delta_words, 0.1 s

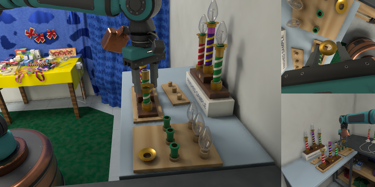R -1 261 565, -1 100 0, -81 0 -59, 48. Camera 430, -3 45 89, 100 6 0

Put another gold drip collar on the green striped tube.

R up 37 away 61 tipaway 0 close 3
